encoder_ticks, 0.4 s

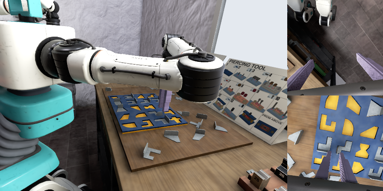R joints 101 84 -90 120 97 -99 73, 354 -389 66, 1 0 -100, 60 80 1, 23. L joints 150 61 -122 122 -57 96 -108, 331 276 182, 0 1 -100, -31 95 0, 128. Torso joints 290. Base. Camera -229 -604 350, 82 44 -36, 50 -86 8
3197,3004,1027,3408,3146,924,2879,23,3751,2746,655,3433,1399,3137,822,128,290,0,0,2048

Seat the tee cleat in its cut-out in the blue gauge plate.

3170,3033,1048,3216,3104,910,2400,23,3751,2746,655,3433,1399,3137,822,128,290,0,0,2048
